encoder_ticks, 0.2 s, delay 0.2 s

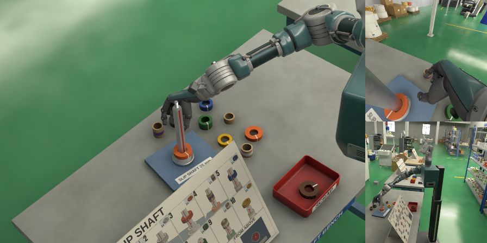R joints 55 37 -79 89 32 -41 88, 620 -26 75, 6 49 -87, 99 -15 -2, 31, tips 15 14 124, 15 78 125, 7 43 74, -10 40 66, -21 39 60. Torso joints 754. Base. Camera -86 976 1396, 38 -57 -73, -87 -48 -8
2669,2465,1147,3057,2409,1586,3049,31,15,14,124,15,78,125,7,43,74,-10,40,66,-21,39,60,754,0,0,2048

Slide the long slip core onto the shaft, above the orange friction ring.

2793,2404,1038,2833,2801,1751,2665,29,15,16,124,15,78,125,7,44,73,-10,40,66,-21,39,60,754,0,0,2048
